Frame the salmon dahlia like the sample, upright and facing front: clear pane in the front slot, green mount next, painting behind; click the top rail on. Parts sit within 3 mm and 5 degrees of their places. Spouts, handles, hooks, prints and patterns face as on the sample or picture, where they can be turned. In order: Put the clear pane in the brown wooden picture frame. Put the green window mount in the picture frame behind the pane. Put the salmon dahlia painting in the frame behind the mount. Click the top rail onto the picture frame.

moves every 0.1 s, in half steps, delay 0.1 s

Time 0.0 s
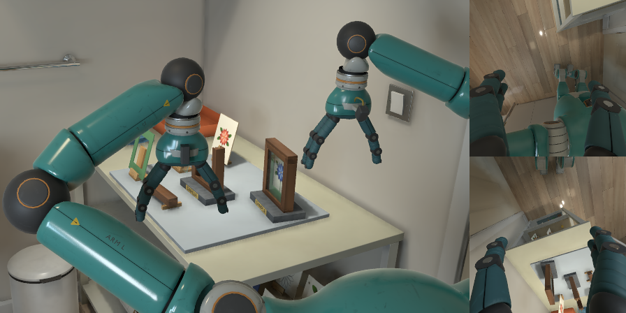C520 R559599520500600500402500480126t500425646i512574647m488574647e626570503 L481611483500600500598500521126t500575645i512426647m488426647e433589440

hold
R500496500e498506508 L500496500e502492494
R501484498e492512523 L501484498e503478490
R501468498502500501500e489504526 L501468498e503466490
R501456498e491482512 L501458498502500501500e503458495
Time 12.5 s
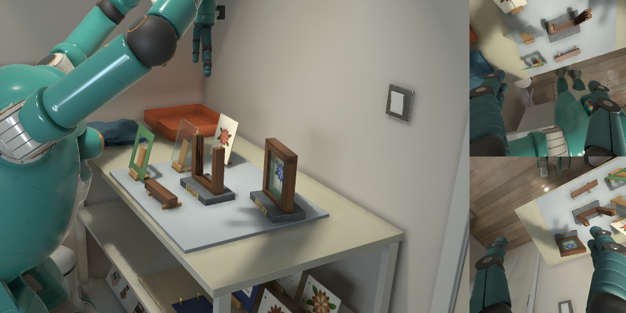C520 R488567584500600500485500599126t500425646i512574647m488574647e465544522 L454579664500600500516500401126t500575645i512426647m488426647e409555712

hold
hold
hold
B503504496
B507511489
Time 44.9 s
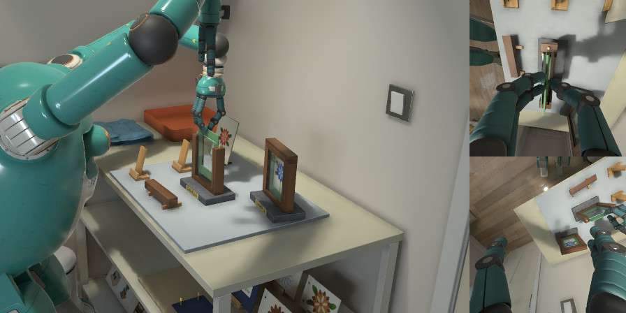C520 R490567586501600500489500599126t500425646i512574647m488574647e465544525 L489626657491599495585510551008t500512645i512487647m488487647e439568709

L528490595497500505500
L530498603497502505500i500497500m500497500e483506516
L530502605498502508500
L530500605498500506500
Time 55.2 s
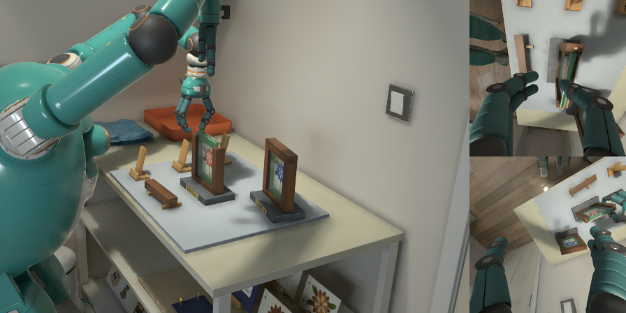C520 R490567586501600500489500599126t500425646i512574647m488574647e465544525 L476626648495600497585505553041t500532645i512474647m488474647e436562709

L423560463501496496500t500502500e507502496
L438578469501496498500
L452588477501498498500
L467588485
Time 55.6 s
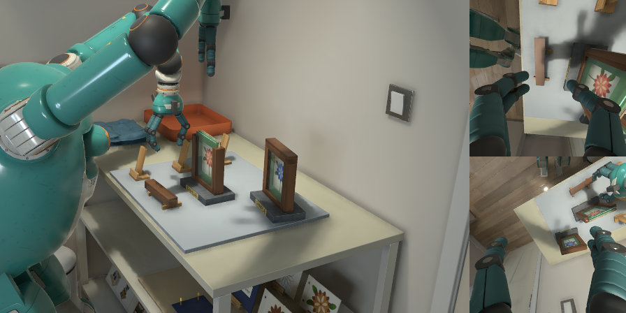C520 R490568586500600500489500599126t500425646i512574647m488574647e465544525 L461637640499600499583501555059t500539645i512463647m488463647e438562708

L478576490
L489556493
L497536497500498500500e515512490
L500518500e507506496
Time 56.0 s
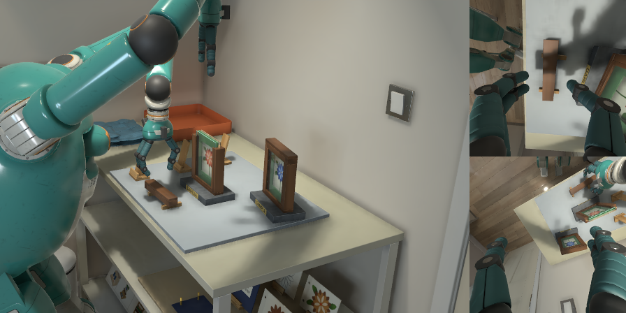C520 R490567586501600500489500599126t500425646i512574647m488574647e465544525 L455654637500600500583500556060t500539645i512462647m488462647e445569705

Le500500500
hold
hold
hold
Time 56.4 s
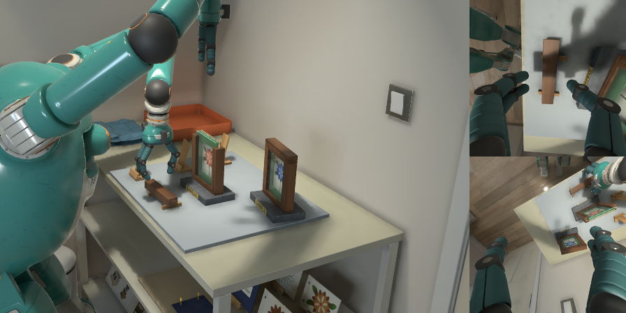C520 R490566586501600501489500599126t500425646i512574647m488574647e464543524 L455657637500600500582500557060t500539645i512462647m488462647e445569704

hold
hold
hold
L504514499t500496500i500504500m500504500
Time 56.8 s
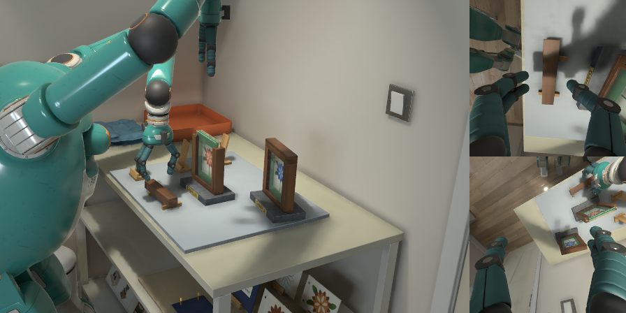C520 R490568586500600500489500599126t500425646i512574647m488574647e465544524 L455658637500600500582500557060t500539645i512462647m488462647e446570704

L510530501t500495500i500505500m500505500
L508540502t500495500i500505500m500505500
L502544501t500495500i500505500m500505500
L500540500t500495500i500505500m500505500
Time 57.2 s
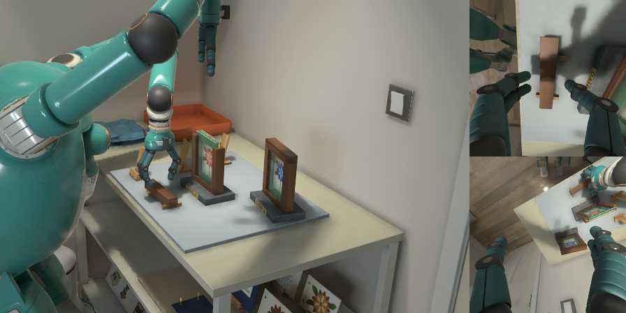C520 R490567586501600500489500599126t500425646i512574647m488574647e465544524 L456663637500600500582500557052t500535645i512466647m488466647e448573703

L500532500t500495500i500505500m500505500
L500518500t500495500i500505500m500505500
Lt500495500i500505500m500505500
Lt500495500i500505500m500505500
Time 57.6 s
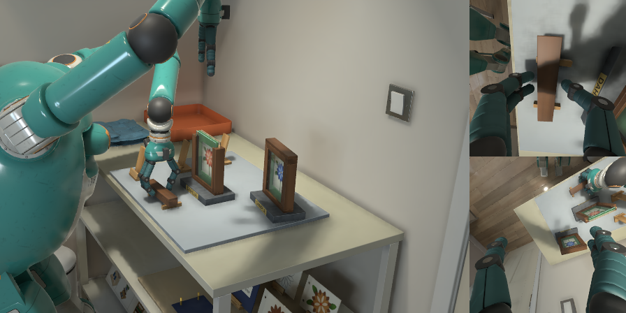C520 R490567586501600500489500599126t500425646i512574647m488574647e465544524 L456670637500600500582500557041t500530646i512472647m488471647e450578703

Lt500495500i500505500m500505500
Lt500495500i500505500m500505500
L500500500t500495500i500505500m500505500
Lt500495500i500505500m500505500
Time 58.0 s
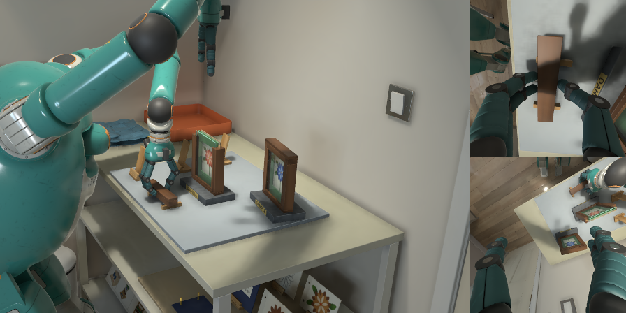C520 R490567586501600500489500599126t500425646i512574647m488574647e465544524 L456670637500600500582500557029t500523645i512477647m488477647e450578703

Lt500495499i500503499m500504499
Lt500486494i500510496m500510496
Lt500478490i500517493m500517493
L500498500t500476489i500519493m500519493
L500486500i500519493m500519493
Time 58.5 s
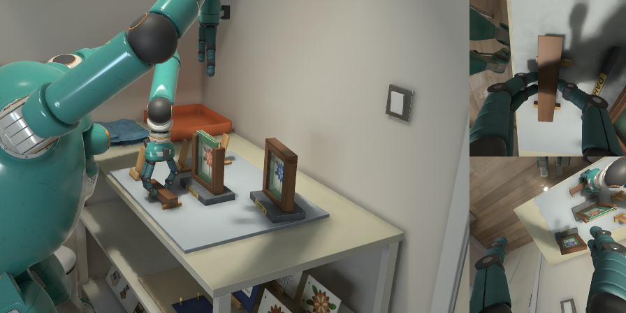C520 R490567586500600500489500599126t500425646i512574647m488574647e465544524 L456670637500600500582500557024t500521645i512479646m488479646e450578703

L502468501
L511442505500502500500e478458511
L522422510e469448514
L528408512500502500500e461448521
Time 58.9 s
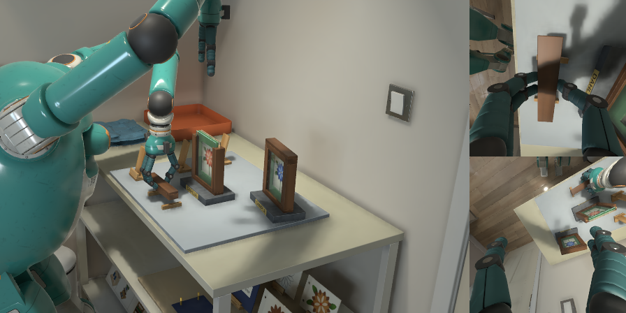C520 R490567586501600500489500599126t500425646i512574647m488574647e465544524 L457663637500600500583500556024t500520645i512479646m488479646e447573704

L532402513e462454519
L536400514500502500500e463460513
L535406516499504502500e468466510
L542408520
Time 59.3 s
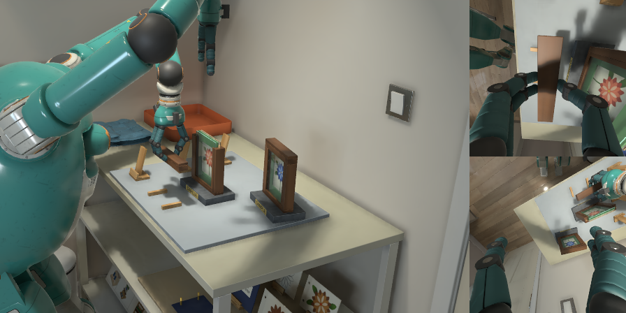C520 R490567586501600500489500599126t500425646i512574647m488574647e465544524 L464642640500600499584501555024t500520645i512479646m488479646e439563707

L554414523500504500500
L563440527499504502500
L567466528499504502500
L550496522499504502500
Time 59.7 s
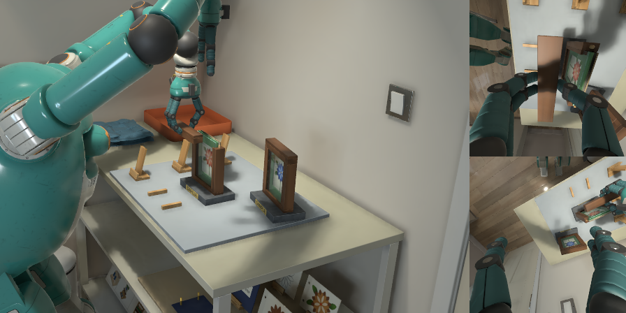C520 R490567586501600500489500599126t500425646i512574647m488574647e465544525 L475624645498600498585502552024t500520645i512479646m488479646e435559708

L526516511
L507516504
L500506500501500498500
L500500500
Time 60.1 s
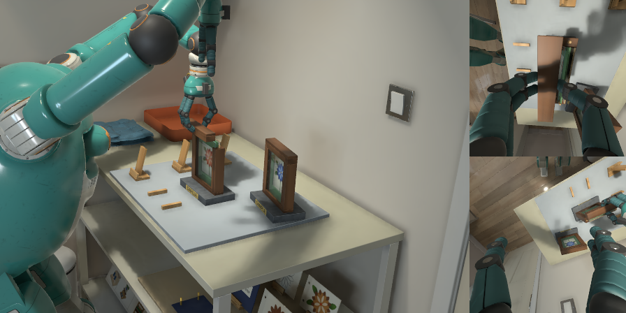C520 R491568586500600500489500599126t500425646i512574647m488574647e465544525 L482625648497600498586504551024t500520645i512479646m488479646e437561708

hold
hold
hold
hold
L507500504
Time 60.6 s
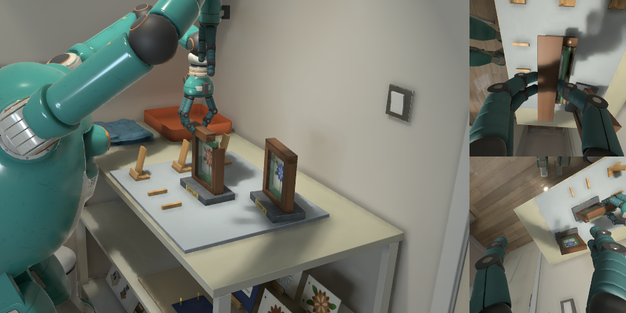C520 R490567586501600500489500599126t500425646i512574647m488574647e465544525 L482625648498600498586503551024t500520645i512479646m488479646e437561708

L518500511
L526500517
L530502518
L523506514
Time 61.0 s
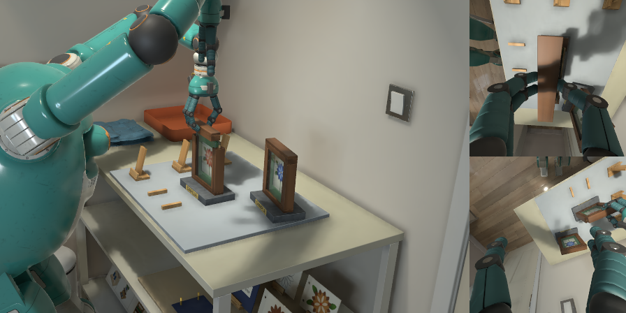C520 R490567586501600500489500599126t500425646i512574647m488574647e465544525 L486625651498600498586503551024t500520645i512479646m488479646e438562708

L514510508
L505510503
L502510501
L500512500
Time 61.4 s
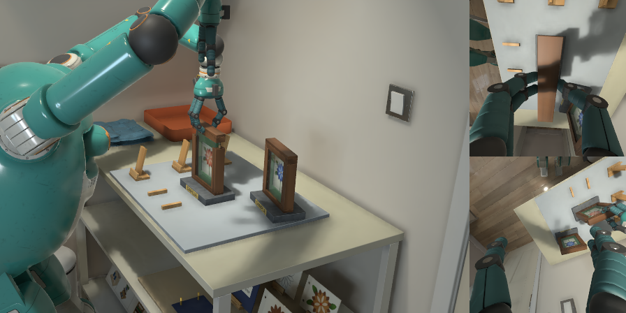C520 R490567586501600500489500599126t500425646i512574647m488574647e465544525 L488627653497600498586503551024t500520645i512479646m488479646e439563707

L500514500e501498498
L500514500
L501510498
L498508499
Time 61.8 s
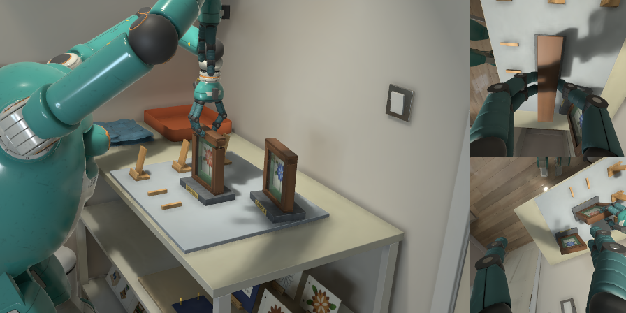C520 R490567586501600500489500599126t500425646i512574647m488574647e465544525 L489630653498600498586503551024t500520645i512479646m488479646e439563707

hold
hold
hold
L500504500
L500510500
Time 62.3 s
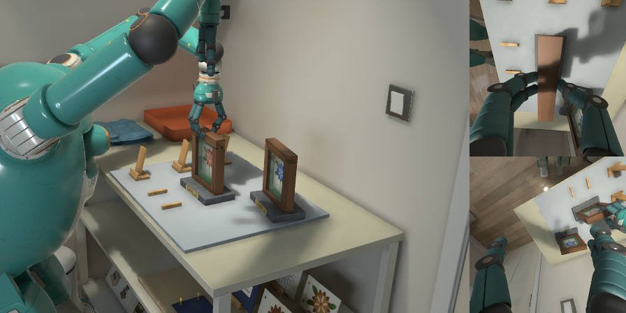C520 R490567586501600500489500599126t500425646i512574647m488574647e465544525 L488631653498600498586503551024t500520645i512479646m488479646e439564707

L500514500
L500516500
L500520500
L500522500
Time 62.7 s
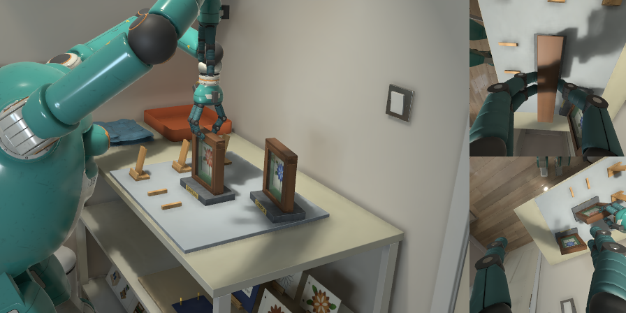C520 R490567586501600500489500599126t500425646i512574647m488574647e465544525 L489632653498600498586503551024t500520645i512480646m488479646e439564708

hold
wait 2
L500510500
L500504500
L500498500
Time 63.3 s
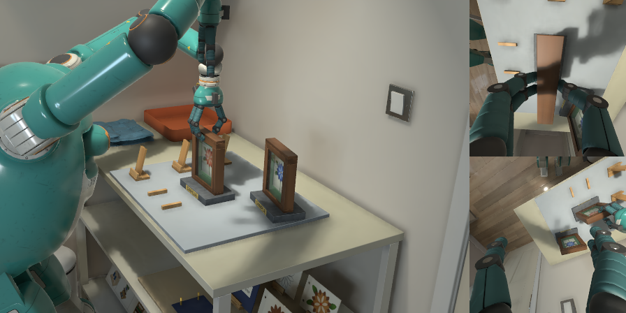C520 R490568586500600500489500599126t500425646i512574647m488574647e465544525 L489633653498600498586503551024t500520645i512480646m488479646e440565708

L500494500
hold
hold
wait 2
L500498500t500483493i500515495m500515495
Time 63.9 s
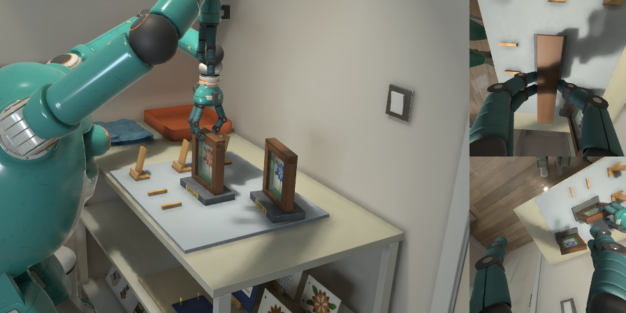C520 R490567586501600500489500599126t500425646i512574647m488574647e465544525 L489633653498600498586503551024t500520645i512479646m488479646e440565707

Lt500494499i500505499m500505499
Lt500501500i500499500m500499500
L500494500t500502500i500498500m500498500
L500484500t500503500i500497500m500497500
L500470500t500503500i500496500m500496500
L500448500t500512500i500489500m500489500
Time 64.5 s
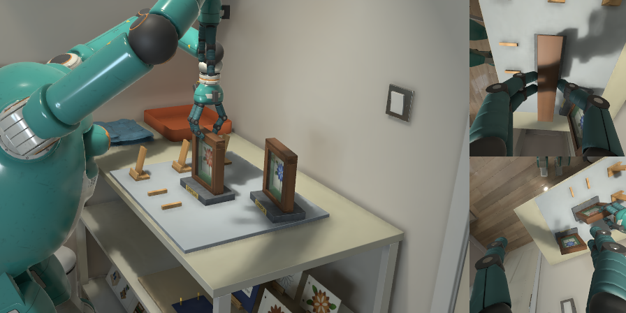C520 R490567586501600500489500599126t500425646i512574647m488574647e465544525 L489631653498600498586503551029t500523645i512477647m488477647e439564707

L500430500t500514500i500486500m500486500
L500420500t500512500
L500424500e490470489
L502442501
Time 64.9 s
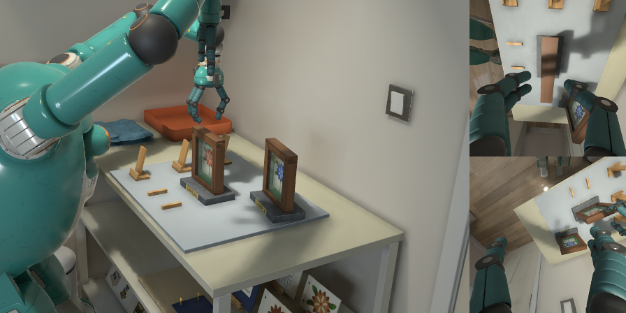C520 R490567586501600500489500599126t500425646i512574647m488574647e465544525 L489617653498600498586503551055t500536645i512464647m488464647e437560707

L502462501
L500480500
hold
hold
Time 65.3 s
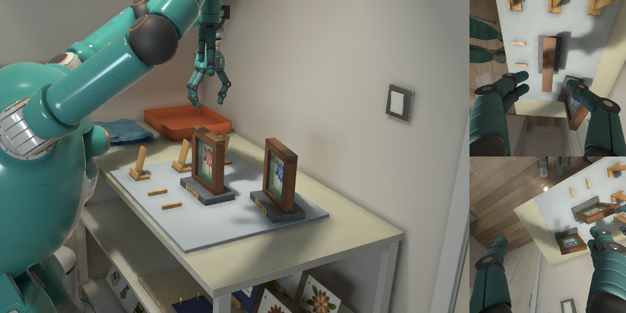C520 R490567586501600500489500599126t500425646i512574647m488574647e465544525 L489607653498600498586503551059t500539645i512462647m488462647e436556705

hold
hold
hold
hold
